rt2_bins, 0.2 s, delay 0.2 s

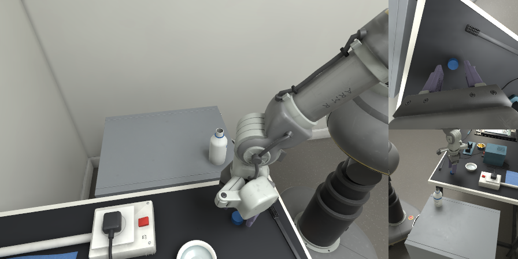R 240 453 41, 0 -1 -100, -99 12 0, 51. Camera 161 749 542, 42 -61 -67, -82 -57 1

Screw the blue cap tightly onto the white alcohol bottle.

0 128 128 126 128 128 128 125
